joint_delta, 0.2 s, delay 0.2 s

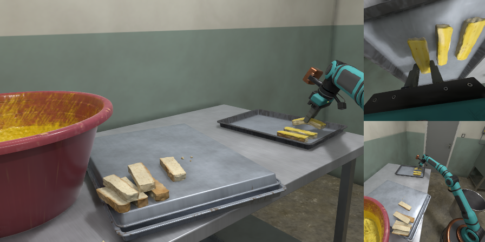R joints 3 47 40 23 76 -54, 1140 33 63, 30 36 -88, -76 65 1, 27. Camera -231 387 442, 95 12 -27, 12 -99 -3

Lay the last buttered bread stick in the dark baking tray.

R501500542503457486499
